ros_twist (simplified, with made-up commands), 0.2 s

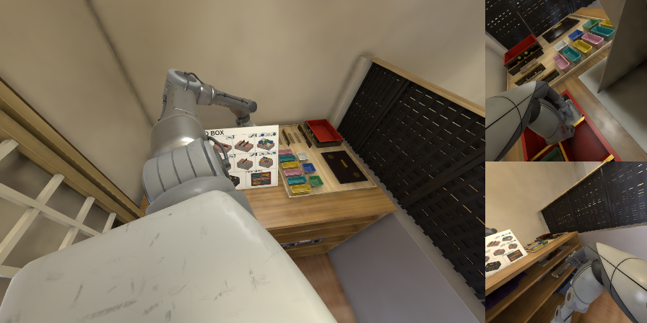R 138 -165 56, 0 85 -52, 99 8 14, 104, tips 9 -10 133, 25 112 135, 6 113 135, -11 113 131. L 426 701 51, -27 2 -96, -89 38 25, 15, tips 16 -34 134, 25 -66 135, 6 -65 135, -11 -43 71. Base. Head 64 48. Camera 85 74 695, 29 60 -75, 90 -43 0

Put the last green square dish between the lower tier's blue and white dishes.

right_twist: {linear: {x: 0.000, y: 0.000, z: 0.000}, angular: {x: 0.00, y: 0.00, z: 0.00}}
right_gripper: {position: 0.104}
right_thumb: {thumb_x: 0.000, thumb_y: 0.000, thumb_z: 0.000}
right_index: {index_x: 0.000, index_y: 0.000, index_z: 0.000}
right_middle: {middle_x: 0.000, middle_y: 0.000, middle_z: 0.000}
right_ring: {ring_x: 0.000, ring_y: 0.000, ring_z: 0.000}
left_twist: {linear: {x: -0.002, y: -0.005, z: 0.004}, angular: {x: 0.00, y: 0.00, z: 0.00}}
left_gripper: {position: 0.015}
left_thumb: {thumb_x: 0.000, thumb_y: 0.000, thumb_z: 0.000}
left_index: {index_x: 0.000, index_y: 0.000, index_z: 0.000}
left_middle: {middle_x: 0.000, middle_y: 0.000, middle_z: 0.000}
left_ring: {ring_x: 0.000, ring_y: 0.000, ring_z: 0.000}
cmd_vel: {linear: {x: 0.000, y: 0.000}, angular: {z: 0.00}}
head: {pan: 0.00, tilt: 0.00}
